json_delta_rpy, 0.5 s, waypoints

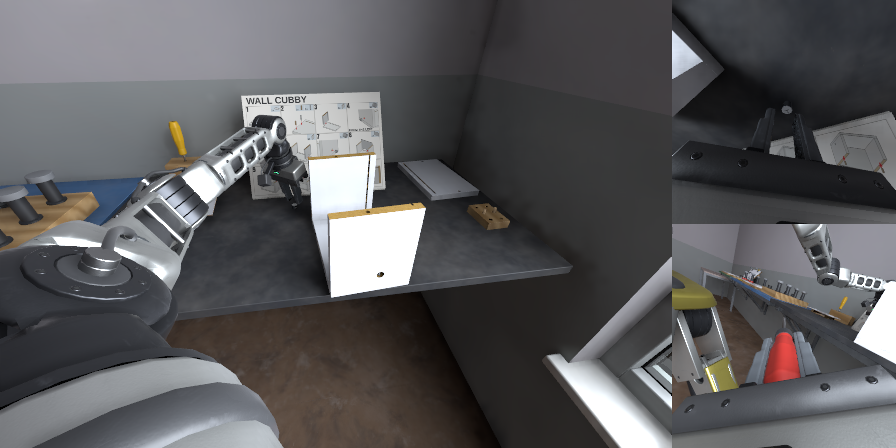R 181 41 808, -35 93 9, 80 25 54, 27. L 481 618 837, 27 6 -96, -24 97 0, 25. Base. Head 46 35. Camera 102 63 1215, 57 58 -58, 71 -70 0

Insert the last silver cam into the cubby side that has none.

{"right": {"position": {"x": -0.1, "y": -0.1, "z": 0.2}, "grip": 0.15}, "left": {"position": {"x": -0.3, "y": 0.2, "z": -19.2}, "rotation": {"roll": 0.0, "pitch": -0.1, "yaw": 0.0}, "grip": 0.22}, "base": {"forward": -0.8, "left": 0.4, "turn_left": 0.0}, "head": {"pan": -0.1, "tilt": 0.0}}
